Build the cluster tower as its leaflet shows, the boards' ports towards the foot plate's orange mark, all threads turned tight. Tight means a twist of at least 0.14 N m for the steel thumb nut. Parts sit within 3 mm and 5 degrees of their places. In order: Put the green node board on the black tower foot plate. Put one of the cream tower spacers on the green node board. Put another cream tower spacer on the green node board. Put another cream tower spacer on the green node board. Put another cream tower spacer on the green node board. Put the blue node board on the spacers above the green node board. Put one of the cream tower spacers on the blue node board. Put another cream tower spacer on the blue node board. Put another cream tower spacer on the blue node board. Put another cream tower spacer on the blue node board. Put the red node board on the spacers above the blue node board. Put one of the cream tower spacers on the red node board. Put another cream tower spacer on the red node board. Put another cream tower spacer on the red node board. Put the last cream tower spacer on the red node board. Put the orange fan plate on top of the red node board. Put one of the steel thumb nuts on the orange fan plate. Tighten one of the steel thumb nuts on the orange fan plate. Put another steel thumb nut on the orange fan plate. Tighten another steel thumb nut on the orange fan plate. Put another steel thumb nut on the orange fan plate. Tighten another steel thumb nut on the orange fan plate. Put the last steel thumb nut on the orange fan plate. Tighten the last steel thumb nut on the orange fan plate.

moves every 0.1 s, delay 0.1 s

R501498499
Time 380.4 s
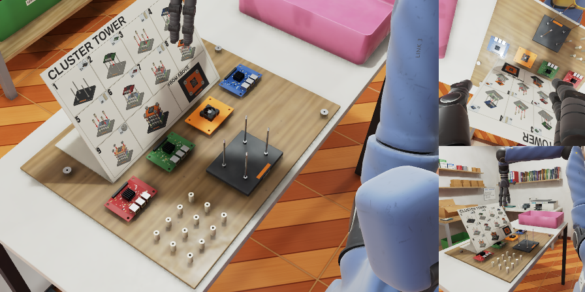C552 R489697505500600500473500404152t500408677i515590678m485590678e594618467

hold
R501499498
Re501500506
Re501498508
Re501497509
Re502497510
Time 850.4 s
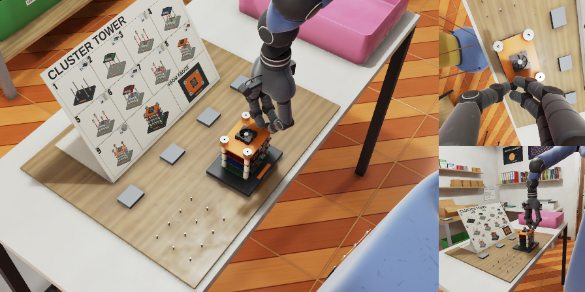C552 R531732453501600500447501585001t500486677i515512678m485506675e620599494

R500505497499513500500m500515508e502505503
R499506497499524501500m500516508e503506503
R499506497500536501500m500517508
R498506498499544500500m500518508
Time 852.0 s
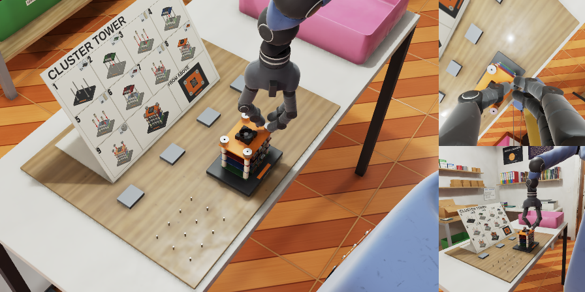C552 R529731454499600500598501479003t500486677i515512678m485511677e622604497

R501508498500549500500m500523508e498509506
R501508498500549500500e497509505
R501508497501548500500m500524507e497509505
R501507498501548500500m500506501e497509505
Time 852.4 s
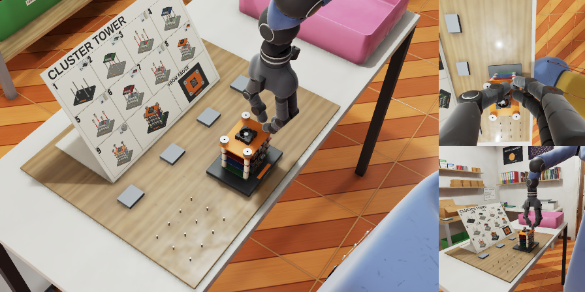C552 R530732454499600501561501421011t500486677i515512678m485527684e621606498

R501500498500548500500m500486495e501505503
R501501498500548500500i500501500m500482494
R501501498500548500500e501506504
R501501498500548500500m500494498
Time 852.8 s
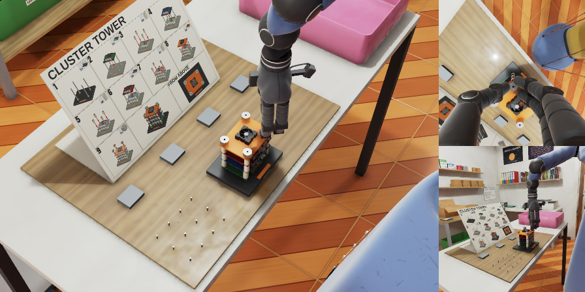C552 R531733454500600502495502400007t500485677i515512678m485517680e620607499

R501501498499548500500e502506503
R501501498499548500500t500502499m500498499
R501500497500549500500m500498499
R501500497500548500500m500497499e501506503
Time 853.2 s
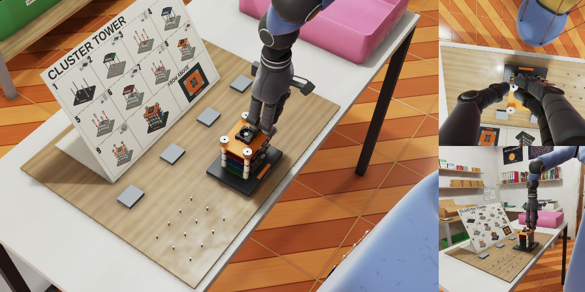C552 R531733454501600502425502433006t500485677i515513678m485514679e620609500

R500500497499548500500t500503500
R500500497499546500500m500497499e503506503
R500500497500542500500
R500498497500527500500t500503499
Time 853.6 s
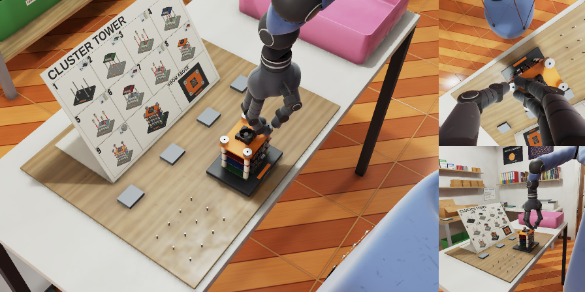C552 R531733454501600500401501486006t500485677i515513678m485514679e620610501

R500495498500506500500m500496499
R499493499500484500500t500503499
R499494499500466500500e503496498
R499497500500456500500t500499500m500500499e503495497
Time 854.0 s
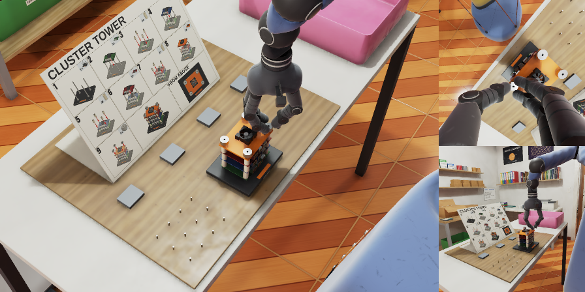C552 R531731453501600500401501484002t500488676i515513678m485511678e621609500

R499499500500453500500i500499500m500502500
R499499500500453500500e502499499
R499499500501453500500
R499499499501453500500e502498500
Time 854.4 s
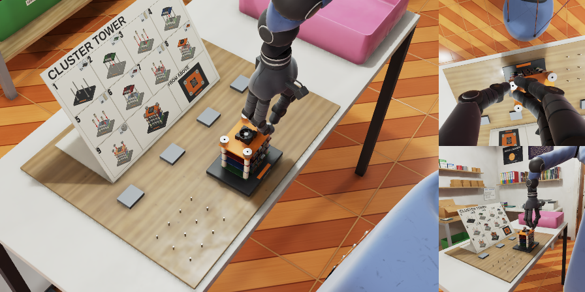C552 R531731454501600501434501425003t500486676i515513678m485512678e621607499

R499499499500453500500
R499499499500453500500e504499500
R498499499500453501500
R498498498501453501500e503498499
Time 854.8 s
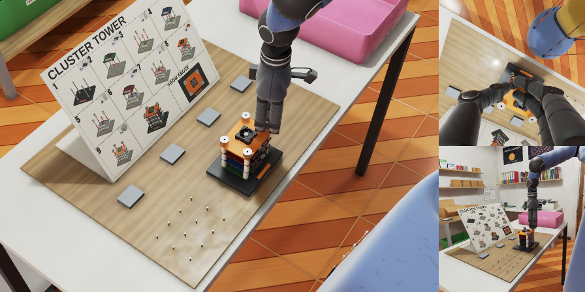C552 R531731454500600501498501400003t500486676i515512678m485512678e621606498

R498499498501453500500
R499499498500453500500e502498498
R499499498500453500500
R499499498501453500500
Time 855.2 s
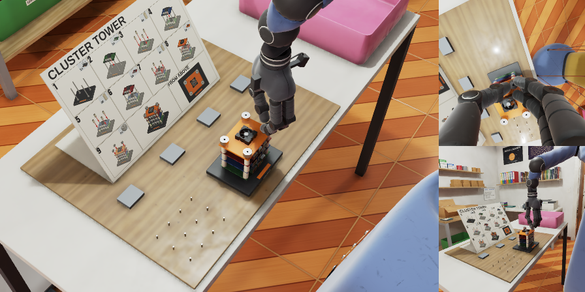C552 R530731454499600501563501423003t500486676i515512678m485512678e621604497

R499499497500453500500e503500500
R499499497500453500500
R500499497500453501500e504499499
R500499497500453501500
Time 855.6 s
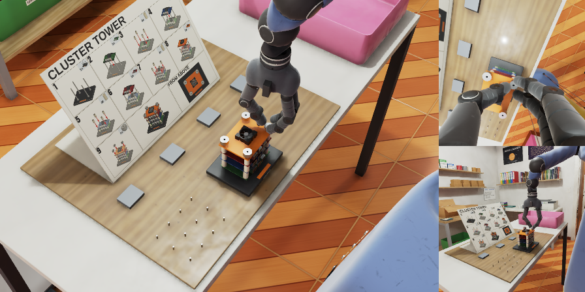C552 R530731453499600500598501482003t500486676i515512678m485512678e622603497

R500498498500453500500
R500499498501452500500e502499500
R500499498501453501500
R500499497500453500500e502497498
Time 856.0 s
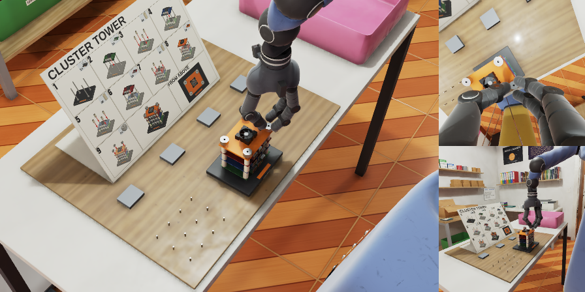C552 R530731453499600500587501550003t500486676i515512678m485512678e622603496

R501499497500453500500
R501499498500453500500e501497498
R501499498500453500500
R501499498500453500500
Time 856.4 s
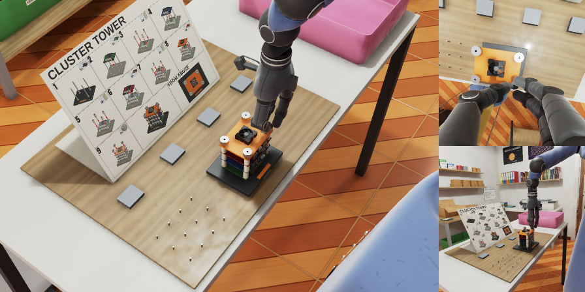C552 R530731453499600499534501594003t500486676i515512678m485512678e621601495

R501499499500453500500e501498499
R501500499501453500500
R500501499501456501500e500498498
R500503499500471500500
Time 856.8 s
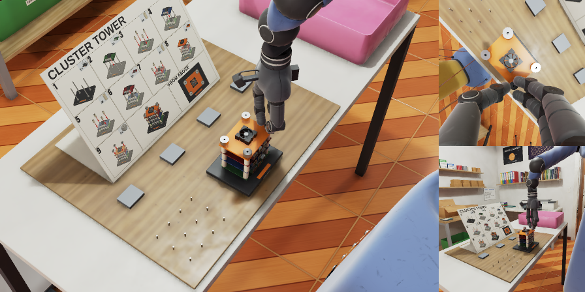C552 R531732453501600499466501594003t500486676i515512678m485512678e620599494

R501504499500486500500
R500503498500495500500
Rm500501501
hold
